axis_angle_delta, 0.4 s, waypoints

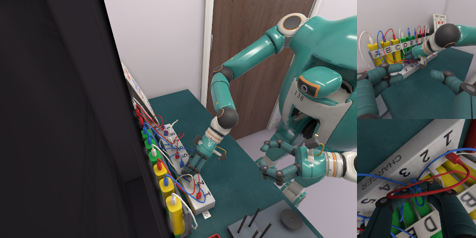R 624 -73 73, 69 4 -72, 42 79 45, 1, tips 0 -8 143, 12 10 145, -12 10 145. L 460 69 201, 59 -75 -28, -79 -62 -1, 49, tips 0 34 131, 12 -32 132, -12 -32 132. Base. Camera 808 253 633, -34 -68 -65, -88 47 -4

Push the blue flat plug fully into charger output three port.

right position: -0.1 0.0 -1.2; rotation: -0.06 0.99 -0.11 0.5; gripper: 0.0; thumb: 0.0 1.2 -0.6; index: 0.0 -1.0 -0.4; middle: 0.0 -1.0 -0.4
left position: 0.1 0.0 -0.1; rotation: -0.23 0.97 -0.07 0.1; thumb: 0.0 -0.1 0.0; index: 0.0 0.0 0.0; middle: 0.0 0.0 0.0
base: 0.0 0.0 0.0
